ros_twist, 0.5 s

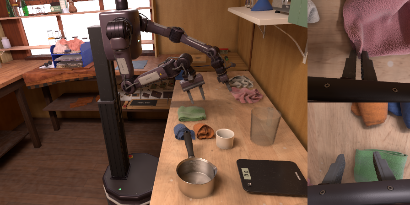R 472 -314 1029, 31 0 -95, -94 -17 -30, 48. L 717 124 906, 44 -3 -90, -8 -100 0, 8. Base. Camera 404 -1392 1514, -13 90 -42, 99 11 -7

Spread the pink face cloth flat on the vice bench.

right_twist: {linear: {x: -0.002, y: 0.000, z: 0.001}, angular: {x: 0.00, y: 0.00, z: 0.00}}
right_gripper: {position: 0.048}
left_twist: {linear: {x: -0.147, y: 0.002, z: 0.019}, angular: {x: 0.01, y: 0.16, z: -0.01}}
left_gripper: {position: 0.008}
cmd_vel: {linear: {x: 0.000, y: 0.000}, angular: {z: 0.000}}
